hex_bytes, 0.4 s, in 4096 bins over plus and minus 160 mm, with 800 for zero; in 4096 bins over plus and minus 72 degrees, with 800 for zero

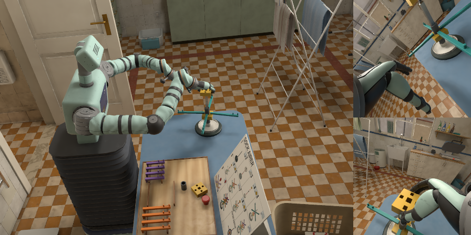R 52 994 1489, 13 84 52, 97 0 -23, 50, tips 12 8 105, 20 71 105, 5 71 105. L -87 1106 1669, 0 100 0, -100 0 -2, 81, tips 13 10 103, 18 -89 104, 3 -90 105. Base. Camera 1256, -6 61 79, 99 10 0

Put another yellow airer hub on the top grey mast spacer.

75F7FA8FE8008008008EC7F97BC81980981B80D804816809800800800800800800000800800800800800800800800800800800800
